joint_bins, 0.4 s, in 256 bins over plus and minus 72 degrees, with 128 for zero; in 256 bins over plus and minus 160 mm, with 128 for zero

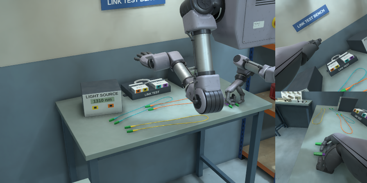R joints -12 5 103 45 -103 -56, 231 -183 1, -50 6 -86, 28 95 -10, 9, tips 16 30 109, 22 64 109, 5 43 75, -11 40 66, -27 38 60. L joints -32 6 140 12 -40 0, 381 249 225, 51 -15 -85, -85 5 -52, 29, tips 55 -104 74, 30 -143 97, 5 -153 102, -20 -145 98, -44 -120 88. Torso joints 606. Base. Camera -1002 926 789, 84 -37 -40, -41 -91 -3

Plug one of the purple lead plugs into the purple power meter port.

128 127 125 127 130 126 25 128 128 128 128 128 129 128 128 128 128 128 128 128 128 128 128 128 128 128 128 128 76 128 128 128 128 128 128 128 128 128 128 128 128 128 128 128 128 128 128 128
